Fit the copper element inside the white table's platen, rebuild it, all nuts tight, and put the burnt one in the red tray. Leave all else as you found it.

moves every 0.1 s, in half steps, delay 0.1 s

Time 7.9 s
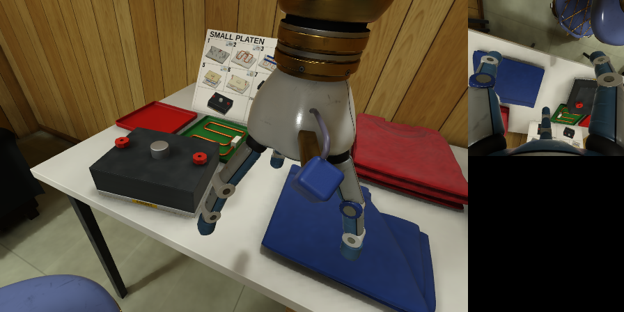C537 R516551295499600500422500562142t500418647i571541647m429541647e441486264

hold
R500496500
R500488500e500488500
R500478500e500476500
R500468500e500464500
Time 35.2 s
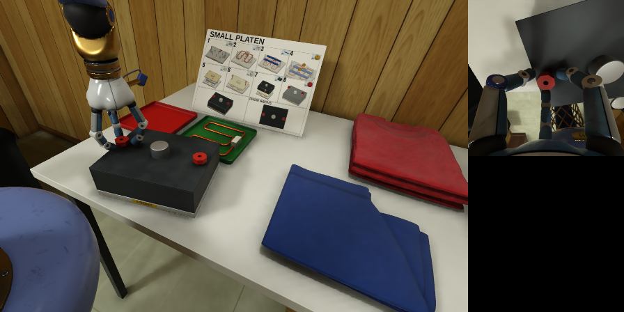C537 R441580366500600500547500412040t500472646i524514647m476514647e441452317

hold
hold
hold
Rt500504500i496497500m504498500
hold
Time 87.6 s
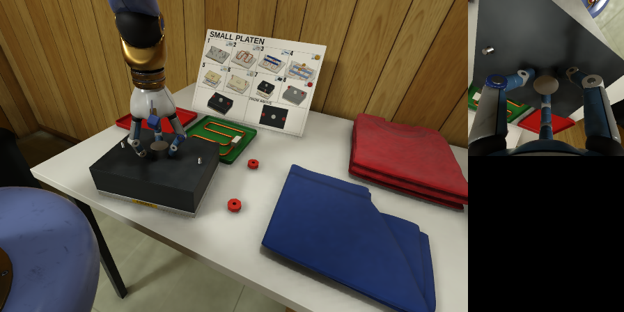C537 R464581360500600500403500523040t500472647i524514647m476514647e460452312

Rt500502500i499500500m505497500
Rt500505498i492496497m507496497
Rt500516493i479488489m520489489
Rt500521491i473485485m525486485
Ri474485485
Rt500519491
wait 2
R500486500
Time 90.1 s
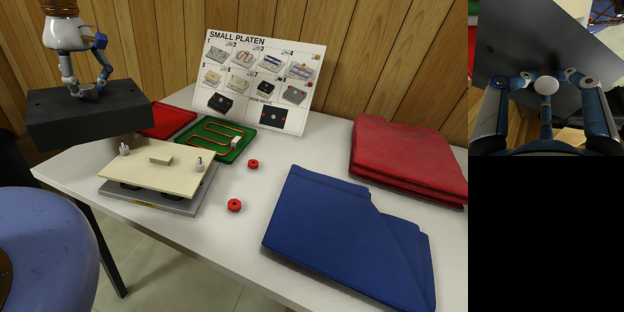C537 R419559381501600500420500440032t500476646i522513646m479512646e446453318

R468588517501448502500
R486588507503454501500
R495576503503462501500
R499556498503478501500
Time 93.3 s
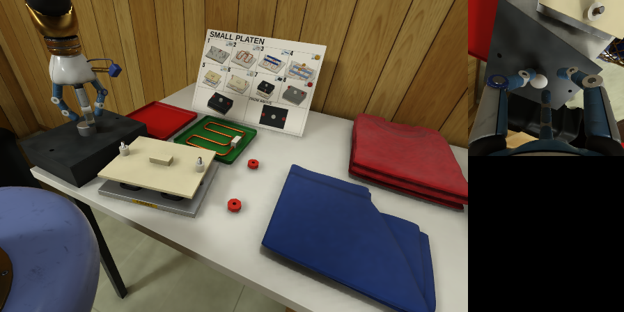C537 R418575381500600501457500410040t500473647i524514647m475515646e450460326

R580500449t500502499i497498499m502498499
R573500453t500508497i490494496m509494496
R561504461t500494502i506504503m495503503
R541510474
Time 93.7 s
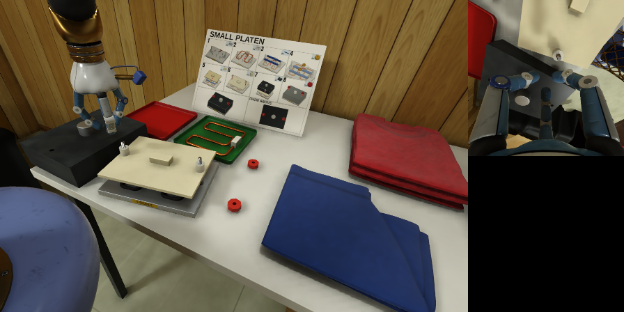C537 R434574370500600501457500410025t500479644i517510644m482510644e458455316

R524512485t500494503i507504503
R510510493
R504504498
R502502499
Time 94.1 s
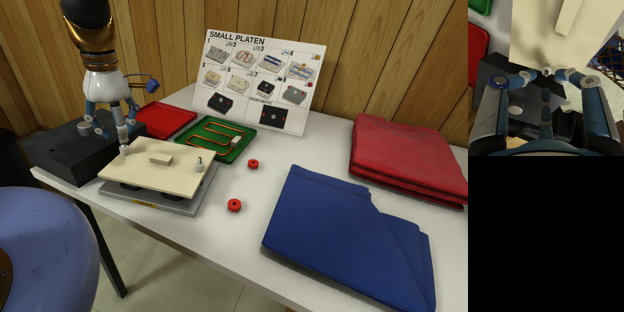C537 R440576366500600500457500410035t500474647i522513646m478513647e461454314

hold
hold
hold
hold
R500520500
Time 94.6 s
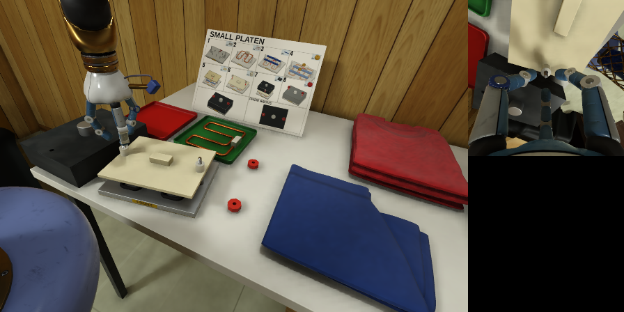C537 R441577366500600500457500410035t500474647i522513646m478513647e461454314

R500542500
R500546500
R500538500e492516524
R499522498
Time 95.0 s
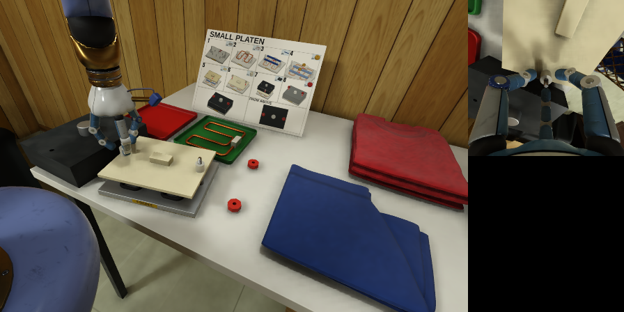C537 R441585366500600500457500410035t500474647i522513646m478513647e461458318

hold
hold
hold
Rt500504500i498499500m503499500
Rt500506500i496498500m505497500
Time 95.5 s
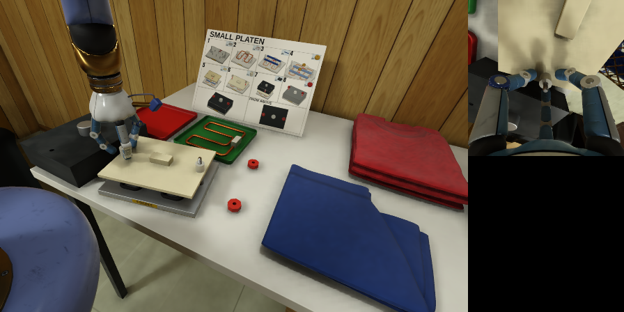C537 R441587366500600500457500410035t500474647i522513646m478513647e460459320

Rt500506500
Rt500506500i496498500m505497500
Rt500506500i496498500m505497500
Rt500506500i496498500m505497500
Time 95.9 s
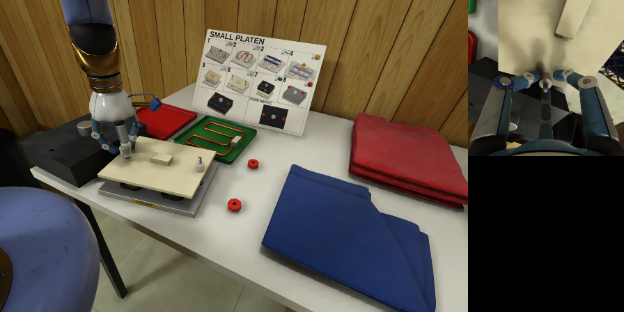C537 R441587366500600500457500410025t500481647i519511646m482510647e460459320

Rt500506500i496498500m505497500
Rt500500499i496497500m503498499
Rt500503498i499499499
Rt500507497i495497497m507496496
Rt500511496i491495495m510494495
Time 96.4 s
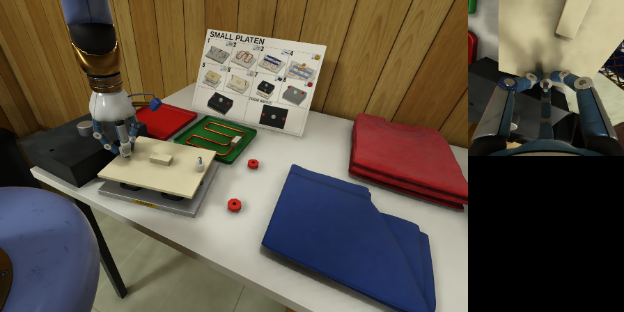C537 R441586366500600500457500410017t500483647i515509647m486508647e460459320

Rm511494494
hold
hold
Rm510493495
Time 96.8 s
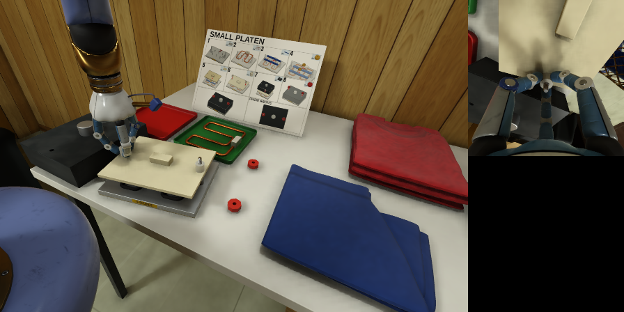C537 R441587366500600500457500410015t500485647i515508646m487508647e460459320

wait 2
R500488500
R500474500
R502458499
R495450498
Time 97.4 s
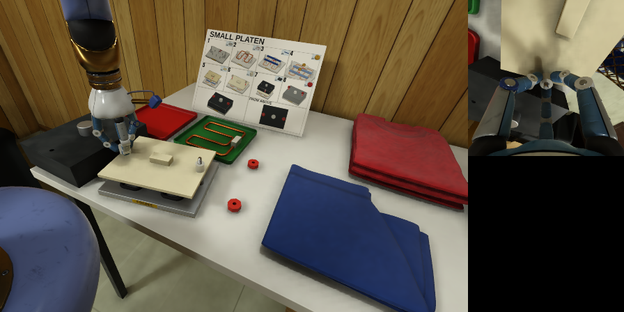C537 R441583366500600500457500410015t500485647i515508646m487508647e460456317

R466454500
R434468503
R414490504
R415512506i490496495m509492494
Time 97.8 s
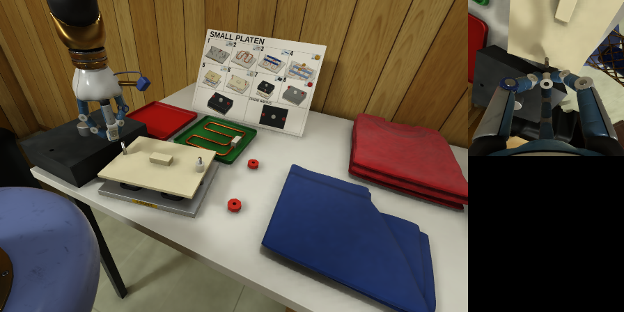C537 R431575366500600500457500410015t500485647i515508646m487508647e454453316

R438534503
R464548501
R487544500
R496532500i492495496
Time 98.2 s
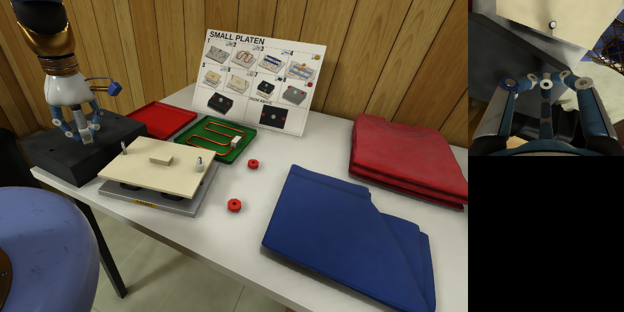C537 R420581367500600500457500410015t500485647i514509646m486508647e450457322

R500516500
hold
hold
R500500500t500507497i494496497m508495496
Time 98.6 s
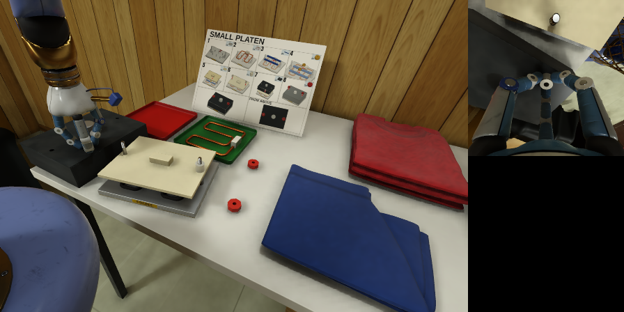C537 R420585367500600500457500410015t500485647i514509646m486507647e449459325

R500498500t500502499i498498499m503498499
Rt500499500i501500500m499500500
Rt500499500i501501500m499500500
Rt500498500i501501500m498501500
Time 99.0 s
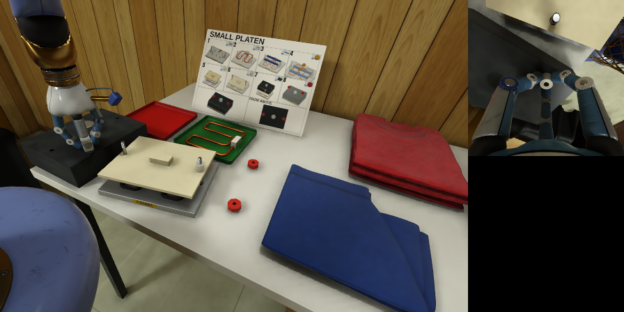C537 R419585367500600500457500410018t500484647i515509646m485508647e449459324

Rt500498500i502501500m498501500
Rt500493500i505503500m495503500
Rt500491499i508504500m493504499
Ri506503500
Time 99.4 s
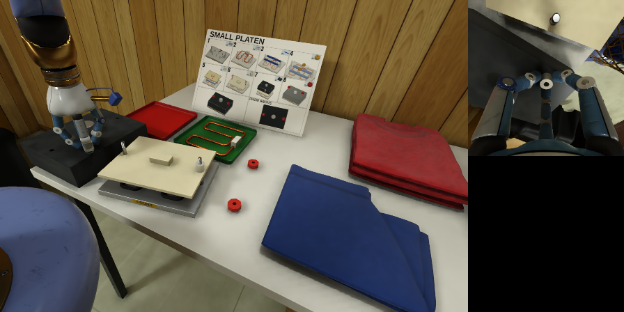C537 R420585367500600500457500410023t500481647i517511646m483510647e449459324

Ri503501501m496502500
R502496499t500499500
R502476499
R506454499
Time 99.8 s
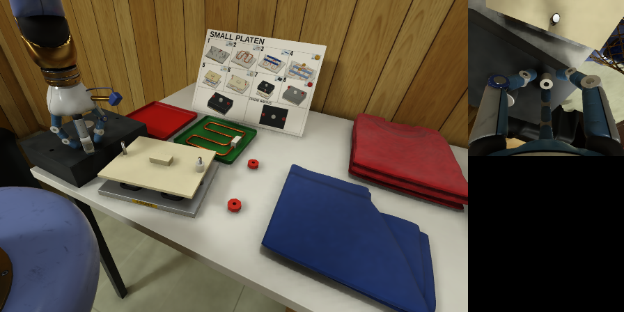C537 R420585367500600500457500410036t500474647i523513647m478513647e449459324

R535448493
R570456486
R595474482
R603492480
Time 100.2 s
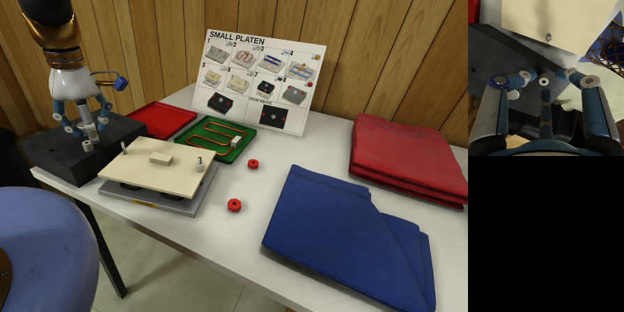C537 R427575366500600500457500410036t500474647i523513647m477513647e453453316

R607500480
R609500479
R608500478
R607500480
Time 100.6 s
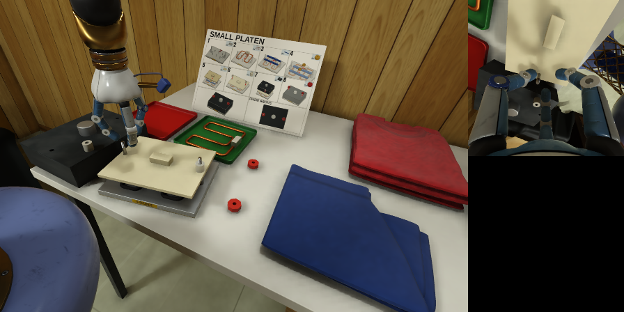C537 R450574361499600500457500410036t500474647i523513647m477513647e464451307

R607500480
R606500479
R598500480
R585502485
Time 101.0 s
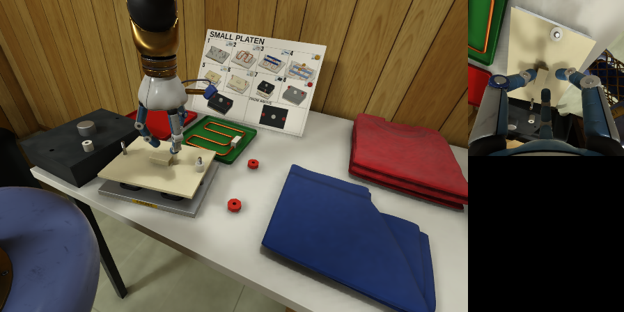C537 R473574357499600500457500410036t500474647i523513647m477513647e473452300

R560508489
R535514493
R517510498
R504504500
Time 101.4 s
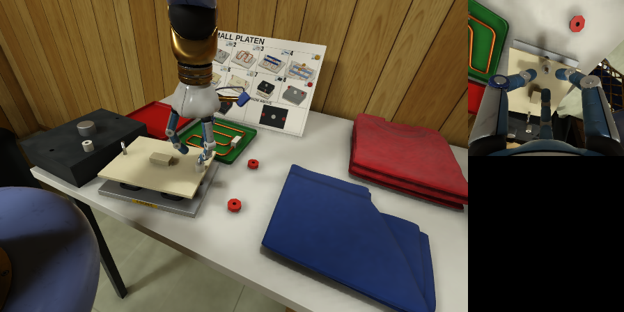C537 R486576355499600500457500410036t500474647i523513647m477513647e479455297

R500502500
hold
hold
hold
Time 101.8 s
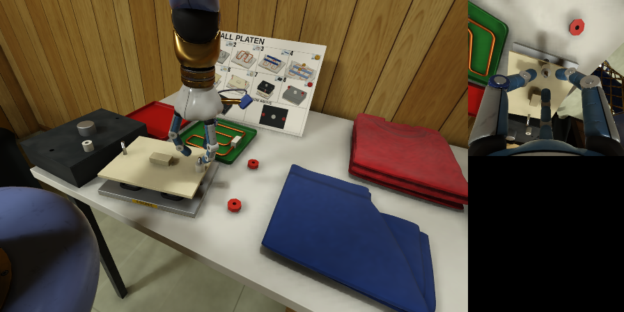C537 R487577355500600500457500410036t500474647i523513647m477513647e480456298

hold
R499522498
R497544499
R498548501
R498538501
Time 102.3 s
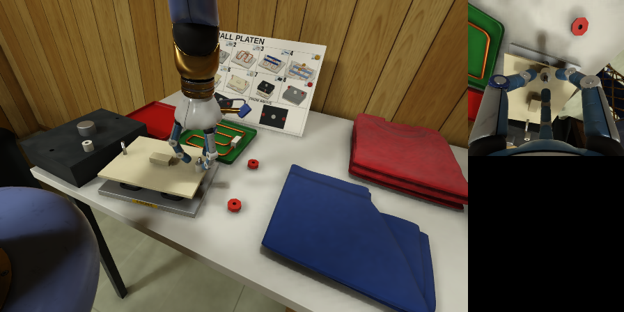C537 R487583355499600500457500410036t500474647i523513647m477513647e481458300

R500522500
hold
hold
hold
Rt500505500i495497500m505498500
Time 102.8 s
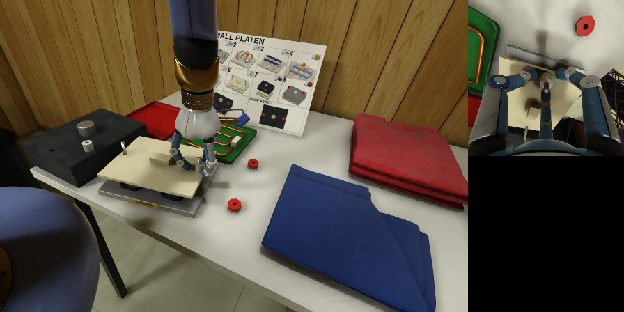C537 R487587355500600500457500410036t500474647i523513647m477513647e483461303

hold
Rt500505500i495497500m505498500
Rt500505500i494497499m505497500
Rt500505500i494497500m505497500
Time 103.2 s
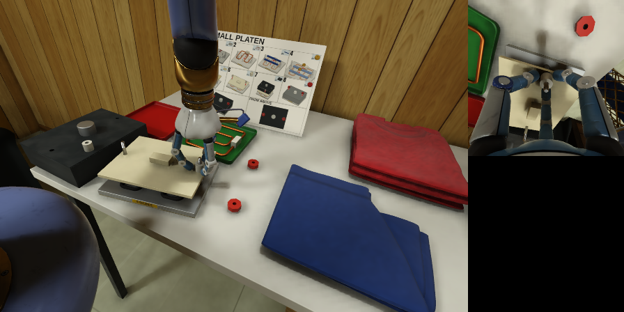C537 R487587355500600500457500410026t500479647i518510647m482511647e483460303

Rt500505500i495497500m505497500
Rt500505500i498498500m505497500
Rt500500499i500500499m503498500
Rt500504498i494496497m505497497
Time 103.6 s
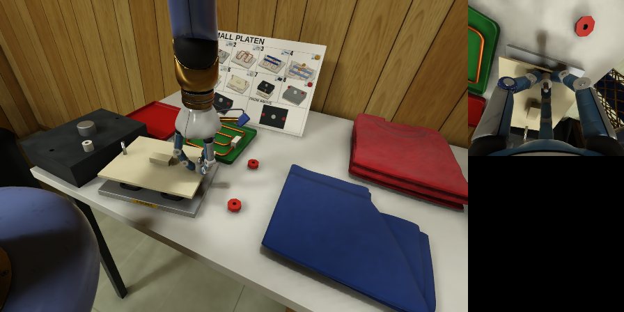C537 R487587355500600500457500410017t500483647i515509648m486508648e483460303

Rt500506497i490494495m507495495
Rm507496496
Ri492496496
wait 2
R500486500
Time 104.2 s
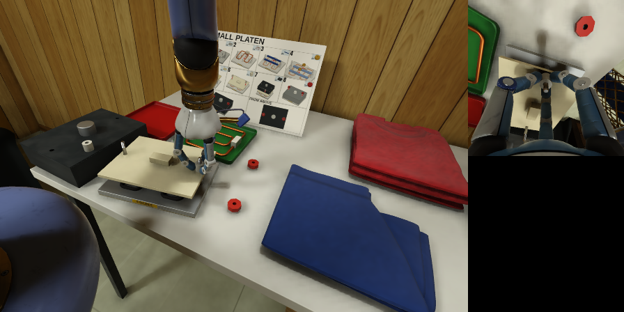C537 R487587355500600500457500410016t500484647i514508647m487508647e483460303

R500470500
R502452499
R509444500
R545454504
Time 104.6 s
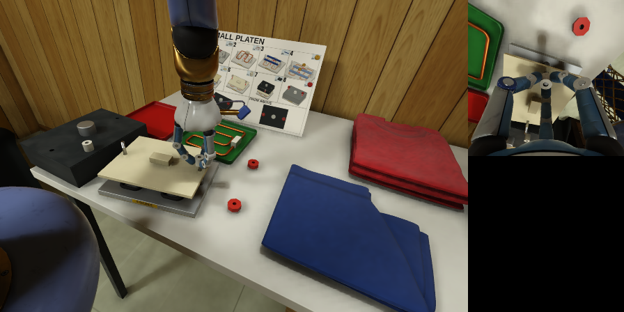C537 R487579355500600500457500410016t500484647i514508647m486508647e480456298

R582476507t500506497i491495496m508495496
R597508508t500505498i492495497m507496497e554540490
R590536507499500498500t500506497i492495496m508495496e560554503
R565568504t500507497i491494495m509495495e551558516
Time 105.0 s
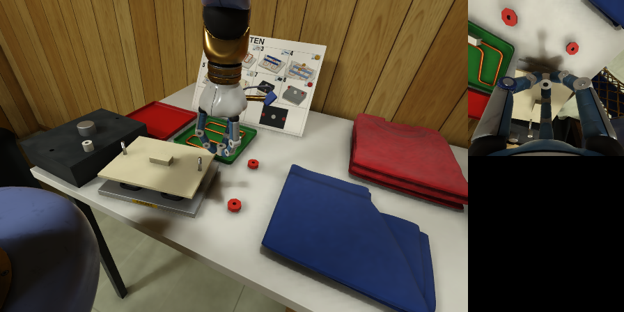C537 R501576356499600500457500410016t500484646i513508647m486508647e487460295

R540588504i490494494m510494494e540560529
R520588503i490494495e528554533
R507578501t500508497
R500558500
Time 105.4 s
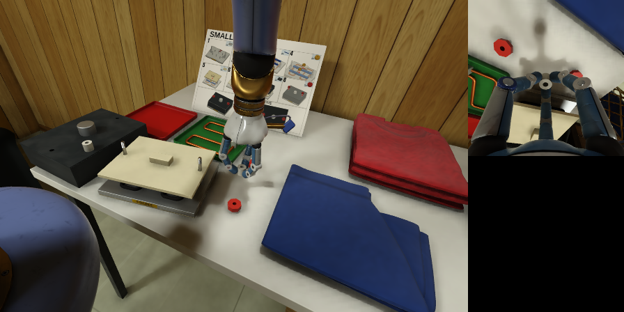C537 R512594357500600499457499410015t500484646i513508647m487508646e497475301

R498540501
R498520501
Rt500505498i492496497m506496497
R499500498
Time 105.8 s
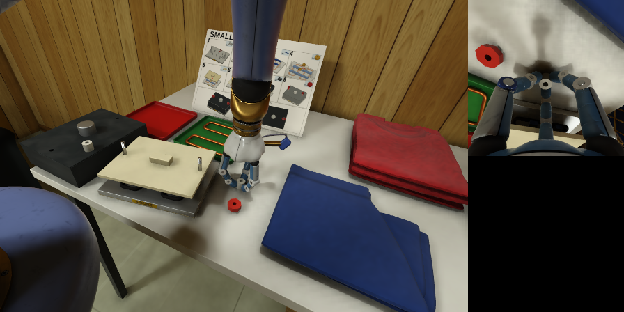C537 R511601357500600500457500410015t500484647i514508647m487508646e498478303

hold
Rt500504498i494497497m505497498
Rt500501499i498499499m502499499
R500498500t500499500i501500500m500501500
